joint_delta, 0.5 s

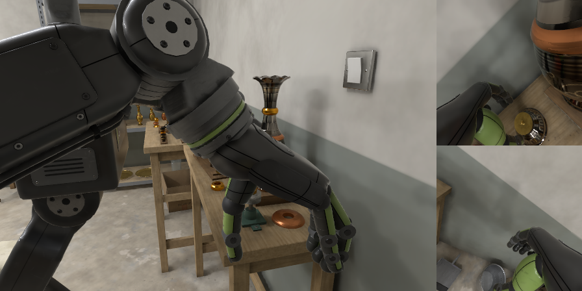R joints 105 115 -81 140 -97 79 -146, 288 -414 244, 0 0 -100, 99 -17 0, 69, tips 15 5 125, 21 89 126, 4 89 125, -12 90 122, -27 89 109. L joints 63 56 -67 100 55 -62 35, 552 263 97, 0 0 -100, -99 17 0, 58, tips 15 -10 124, 24 -83 125, 6 -83 125, -10 -40 66, -21 -39 60. Torso joints 446. Base. Camera 178 -633 429, 22 93 -30, 97 -23 -2

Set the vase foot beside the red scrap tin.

R500500500500500500500501t500500500i500500500m500500500r500500500l499503499 L457485489475460546510500t500500500i500500500r500500500l500500500 B500500500
